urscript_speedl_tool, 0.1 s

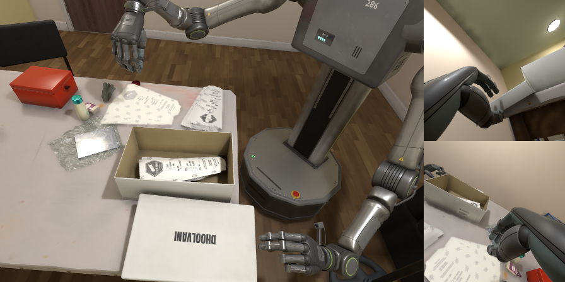R -221 452 742, 3 99 -15, -20 -14 -97, 12, tips 17 41 148, 25 70 149, 5 71 149, -15 71 145, -33 74 130. L 188 645 224, -98 18 7, 19 97 16, 43, tips 18 -25 148, 28 -86 149, 7 -86 149, -12 -48 79, -26 -47 71. Camera 1367, 5 74 67, 100 -7 0

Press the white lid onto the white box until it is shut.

speedl(in_tool([0.000, 0.000, 0.000, 0.00, 0.00, 0.00]), a=5) # right
rq_move(227) # right
set_thumb([0.000, 0.000, 0.000]) # right
set_index([0.000, 0.000, 0.000]) # right
set_middle([0.000, 0.000, 0.000]) # right
set_ring([0.000, 0.000, 0.000]) # right
set_little([0.000, 0.000, 0.000]) # right
speedl(in_tool([-0.002, -0.009, 0.035, 0.00, 0.00, 0.00]), a=5) # left
rq_move(161) # left
set_thumb([0.000, 0.000, 0.000]) # left
set_index([0.000, 0.000, 0.000]) # left
set_middle([0.000, 0.000, 0.000]) # left
set_ring([0.000, 0.000, 0.000]) # left
set_little([0.000, 0.000, 0.000]) # left
